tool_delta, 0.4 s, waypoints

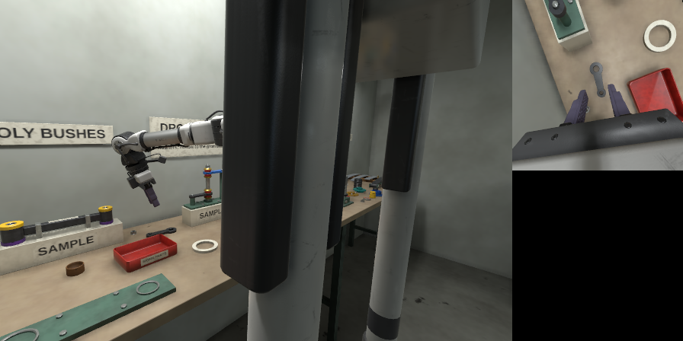R -361 250 832, 27 94 21, 62 0 -79, 38. Base. Camera 1119, 0 15 99, 100 -2 0

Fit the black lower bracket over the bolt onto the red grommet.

R459499605500499500500 B500500500
